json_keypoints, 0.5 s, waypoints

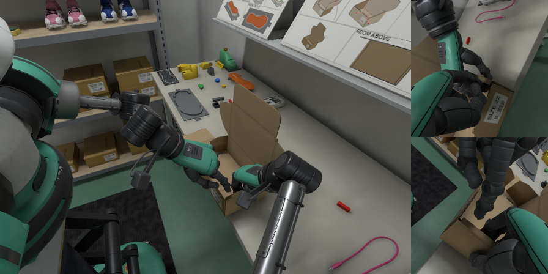R 505 -96 879, 0 -2 -100, -16 99 -2, 6, tips 16 41 123, 21 62 125, 5 61 124, -13 60 121, -28 59 109. L 416 -47 939, 12 16 -98, -88 48 -3, 0, tips 32 -77 94, 28 -105 123, 5 -40 64, -10 -37 59, -22 -38 54. Base. Camera 305 -367 1371, 27 72 -64, 92 -38 -4
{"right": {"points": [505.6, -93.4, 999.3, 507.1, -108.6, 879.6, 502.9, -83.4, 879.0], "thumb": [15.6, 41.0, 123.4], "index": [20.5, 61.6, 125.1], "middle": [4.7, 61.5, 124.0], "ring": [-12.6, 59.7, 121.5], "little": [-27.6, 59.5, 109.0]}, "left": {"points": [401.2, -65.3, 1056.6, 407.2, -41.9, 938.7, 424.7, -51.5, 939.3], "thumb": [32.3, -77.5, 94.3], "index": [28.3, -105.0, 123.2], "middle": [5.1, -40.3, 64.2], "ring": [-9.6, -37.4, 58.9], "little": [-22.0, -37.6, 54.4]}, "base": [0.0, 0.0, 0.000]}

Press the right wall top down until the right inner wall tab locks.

{"right": {"points": [505.9, -93.8, 1001.3, 507.4, -109.3, 881.6, 503.2, -83.4, 881.1], "thumb": [15.5, 39.8, 123.5], "index": [20.5, 62.8, 125.1], "middle": [4.7, 62.6, 124.1], "ring": [-12.6, 60.7, 121.5], "little": [-27.6, 60.5, 109.0]}, "left": {"points": [402.9, -36.2, 1071.4, 407.5, -12.1, 953.5, 424.7, -22.3, 953.8], "thumb": [32.2, -77.6, 94.1], "index": [28.3, -110.3, 121.2], "middle": [5.1, -40.4, 64.2], "ring": [-9.6, -37.4, 58.8], "little": [-21.7, -37.2, 55.1]}, "base": [0.1, 0.0, 0.000]}
